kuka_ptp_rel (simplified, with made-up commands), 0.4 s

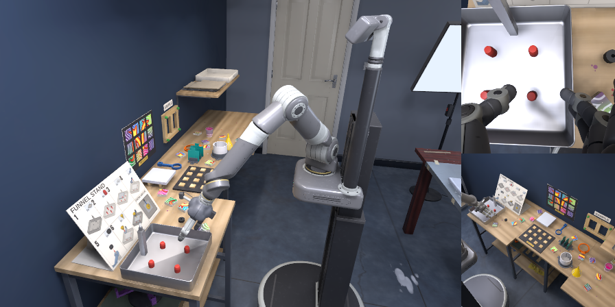R joints -62 42 -24 108 -9 12 141, 576 374 104, 47 7 -88, 0 -100 -8, 68, tips 0 -46 176, 30 115 165, 0 45 179, -30 66 184. Torso joints 815. Base. Camera 150 1334 951, 22 -88 -43, -97 -25 1

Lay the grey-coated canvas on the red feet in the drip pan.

PTP_REL {A1 11.57, A2 -3.83, A3 3.40, A4 1.09, A5 -1.53, A6 -1.30, A7 -8.54}
GRIP(150.0)
SET_thumb({thumb_x 0.0, thumb_y -34.2, thumb_z -0.3})
SET_index({index_x 0.0, index_y 1.3, index_z -0.9})
SET_middle({middle_x 0.0, middle_y 30.5, middle_z 0.7})
SET_ring({ring_x 0.0, ring_y 9.3, ring_z -7.0})
